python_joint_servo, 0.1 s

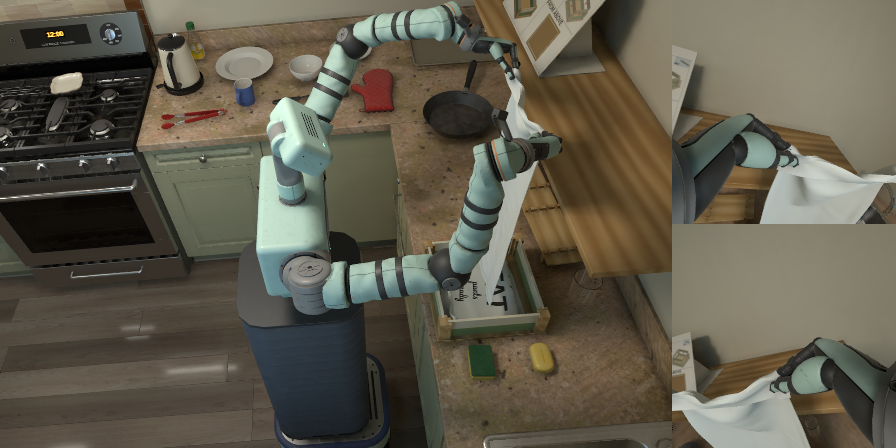R joints 94 24 10 78 88 -128 120, 527 -99 1635, 22 86 -45, 97 -25 0, 0, tips 13 35 106, 18 41 105, 4 39 106. L joints 135 69 -98 80 137 -50 92, 525 117 1634, 22 -86 -46, -97 -25 0, 0, tips 14 -36 106, 18 -44 106, 4 -38 106. Torso joints 425. Base. Camera 116 -965 2421, -2 65 -76, 100 -5 -7
right.servo_j([1.641, 0.420, 0.174, 1.367, 1.534, -2.235, 2.087])
right.gripper.move(0.000)
right.move_thumb(0.013, 0.035, 0.106)
right.move_index(0.018, 0.041, 0.105)
right.move_middle(0.004, 0.039, 0.106)
left.servo_j([2.363, 1.210, -1.707, 1.392, 2.389, -0.881, 1.606])
left.gripper.move(0.000)
left.move_thumb(0.014, -0.036, 0.106)
left.move_index(0.018, -0.044, 0.106)
left.move_middle(0.004, -0.038, 0.106)
torso.move(0.425)
base.move(0.000, 0.000, 0.000)

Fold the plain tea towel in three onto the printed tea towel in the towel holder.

right.servo_j([1.627, 0.405, 0.175, 1.336, 1.474, -2.171, 2.020])
right.move_thumb(0.016, 0.063, 0.093)
right.move_index(0.016, 0.023, 0.096)
right.move_middle(0.004, 0.030, 0.101)
left.servo_j([2.322, 1.193, -1.695, 1.361, 2.387, -0.863, 1.569])
left.move_thumb(0.015, -0.065, 0.092)
left.move_index(0.016, -0.024, 0.097)
left.move_middle(0.004, -0.030, 0.101)
